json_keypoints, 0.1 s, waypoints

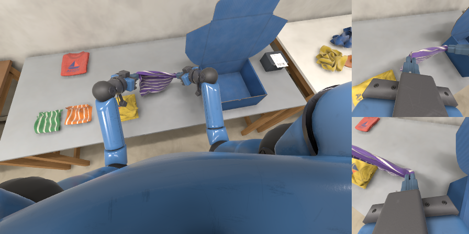R 591 -133 975, 65 41 -63, 53 -85 -1, 2. L 577 89 1035, 70 -41 -58, -50 -86 0, 2. Base. Camera 88 -12 1594, 39 -8 -92, -20 -98 0
{"right": {"points": [512.7, -182.8, 1051.2, 585.1, -123.7, 975.0, 597.1, -142.7, 974.9]}, "left": {"points": [493.1, 138.5, 1105.3, 571.9, 79.9, 1035.4, 582.9, 98.7, 1035.4]}, "base": [0.0, 0.0, 0.000]}

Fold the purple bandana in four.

{"right": {"points": [485.3, -183.5, 1026.8, 553.5, -127.0, 945.0, 565.9, -146.9, 945.0]}, "left": {"points": [453.9, 135.7, 1078.3, 530.5, 77.7, 1005.4, 542.0, 97.5, 1005.4]}, "base": [0.2, -0.3, 0.000]}
